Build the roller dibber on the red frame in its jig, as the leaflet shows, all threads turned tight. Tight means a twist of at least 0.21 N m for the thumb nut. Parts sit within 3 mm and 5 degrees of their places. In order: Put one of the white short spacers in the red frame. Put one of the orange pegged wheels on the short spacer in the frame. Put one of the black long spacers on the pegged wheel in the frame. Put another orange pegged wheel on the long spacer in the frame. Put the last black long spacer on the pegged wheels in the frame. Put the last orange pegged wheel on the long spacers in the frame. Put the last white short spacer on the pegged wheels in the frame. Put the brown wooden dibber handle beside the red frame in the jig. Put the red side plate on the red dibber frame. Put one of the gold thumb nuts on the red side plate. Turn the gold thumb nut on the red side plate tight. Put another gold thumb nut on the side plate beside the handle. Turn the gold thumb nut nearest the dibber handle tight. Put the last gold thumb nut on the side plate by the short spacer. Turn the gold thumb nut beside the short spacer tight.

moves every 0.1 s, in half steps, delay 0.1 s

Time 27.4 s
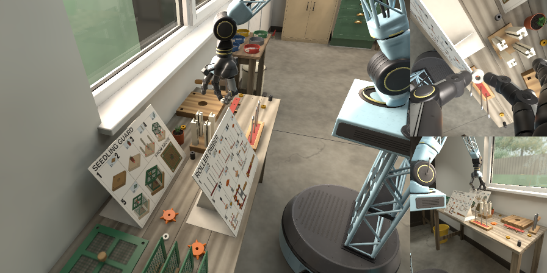C538 R517639493499600500437500578018t500477676i530594676m500518678r470595676e607500488

R591496553501458497500
R585506548501460497500
R579516542501464497500
R572526535501468497500
R563538528501472497500
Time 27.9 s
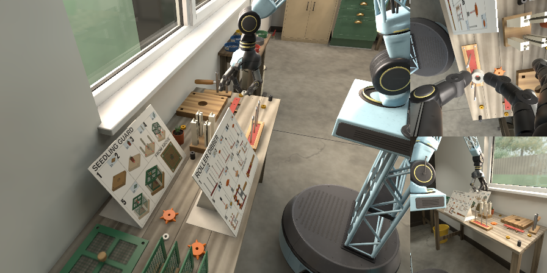C538 R539640507500600500413500550018t500477676i530594676m500518678r470595676e623493492

R553548523500478500500
R542558518500484500500
R528564510500490500500
R514568507502494499500
R507562503
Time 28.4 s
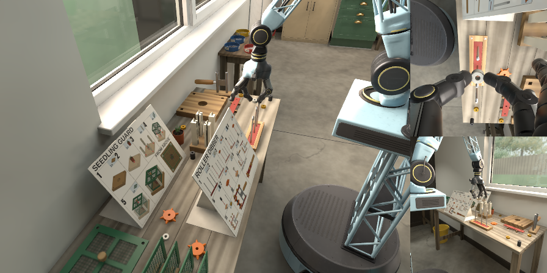C538 R551655512500600500406500535018t500477676i530594676m500518678r470595676e622494497

R503550501500498500500
R502528499
hold
R500500500
hold
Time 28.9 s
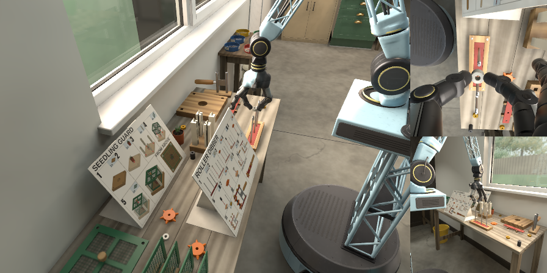C538 R551663512500600500406500533018t500477676i530594676m500518678r470595676e614498500

R500502500
R496516493
R491530489
R493534493
R498526497
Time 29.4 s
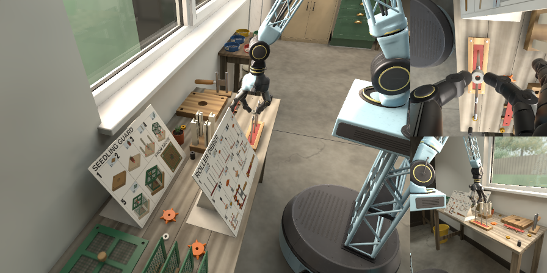C538 R550667511500600500406500533018t500477676i530594676m500518678r470595676e611500501

R502520499
R500518500
R500512500
R501504502
hold
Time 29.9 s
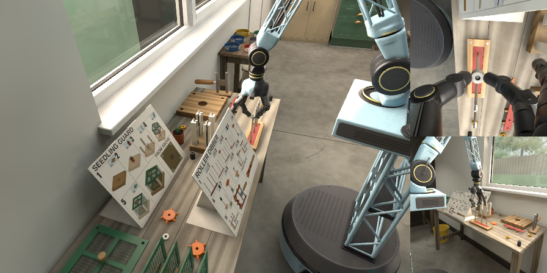C538 R550672510500600500406500533018t500477676i530594676m500518678r470595676e606502501

hold
R500512500
R500526500
R500544500
R500558500
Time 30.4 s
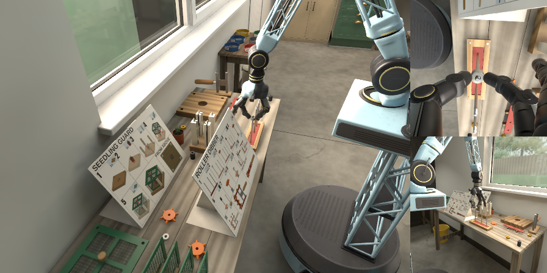C538 R550676511500600500406500533018t500477676i530594676m500518678r470595676e604504502

R500568500
R500572500
R500570500
R500566500
R502552499
